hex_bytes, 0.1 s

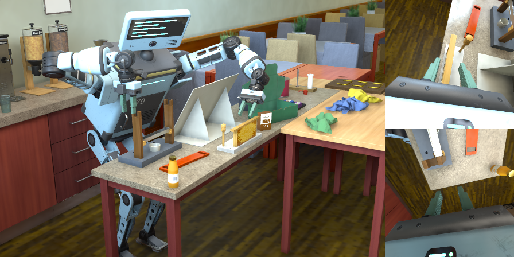R -269 529 1907, 1 100 -1, 83 -1 -56, 39. L 240 637 2201, -39 71 -58, -83 0 56, 45. Base. Camera 791, 0 31 95, 100 1 0

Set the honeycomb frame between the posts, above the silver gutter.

800800800800800800A647D880B8338117F180F969800800800
